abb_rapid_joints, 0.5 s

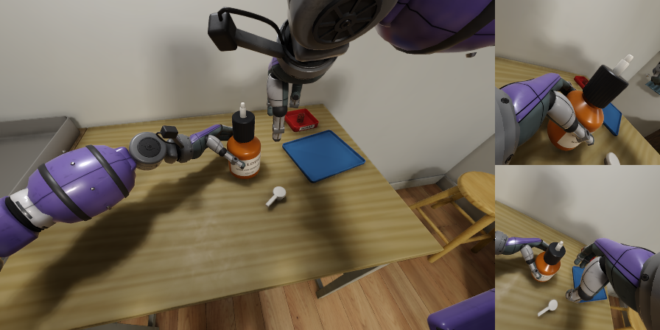R joints 153 48 -101 133 77 -93 101, 450 -145 207, 1 0 -100, 95 -32 1, 57, tips 14 11 124, 24 83 125, 7 83 126, -10 40 66. L joints 93 31 -78 88 116 -23 21, 536 -103 68, -36 -84 -40, -92 40 -1, 79, tips 16 6 125, 21 -87 126, 4 -88 126, -12 -87 122. Torso joints 353. Base. Head -15 48. Camera 184 -20 410, 64 -17 -74, -26 -97 0
T_ROB_R: MoveAbsJ [152.9,48.3,-100.6,132.9,77.2,-93.2,101.0], vmax, fine, tool0;
T_ROB_R: g_MoveTo 57.2;
T_ROB_R: Set_thumb [14.4,10.6,124.3];
T_ROB_R: Set_index [23.6,82.7,125.4];
T_ROB_R: Set_middle [6.6,82.9,125.7];
T_ROB_R: Set_ring [-9.9,39.9,65.6];
T_ROB_L: MoveAbsJ [92.7,30.9,-77.8,88.1,115.5,-23.0,20.9], vmax, fine, tool0;
T_ROB_L: g_MoveTo 78.5;
T_ROB_L: Set_thumb [16.0,6.1,124.7];
T_ROB_L: Set_index [21.2,-87.0,125.7];
T_ROB_L: Set_middle [4.5,-87.7,126.1];
T_ROB_L: Set_ring [-12.2,-87.1,122.0];
Set_torso [353.1];
Set_base [0.0,0.0,0.0];
Set_head [-14.9,48.2];

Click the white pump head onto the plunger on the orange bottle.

T_ROB_R: MoveAbsJ [144.6,60.5,-104.8,141.1,64.4,-77.2,81.3], vmax, fine, tool0;
T_ROB_R: g_MoveTo 57.4;
T_ROB_R: Set_thumb [14.5,10.6,124.2];
T_ROB_R: Set_index [24.2,83.7,125.3];
T_ROB_R: Set_middle [6.7,82.8,125.7];
T_ROB_R: Set_ring [-9.9,40.1,65.2];
T_ROB_L: MoveAbsJ [92.7,30.7,-78.0,87.8,115.6,-23.3,21.2], vmax, fine, tool0;
T_ROB_L: g_MoveTo 63.8;
T_ROB_L: Set_thumb [16.3,-20.9,127.6];
T_ROB_L: Set_index [20.5,-67.8,124.0];
T_ROB_L: Set_middle [4.2,-77.5,124.0];
T_ROB_L: Set_ring [-11.9,-83.0,121.8];
Set_base [-0.1,0.0,0.0];
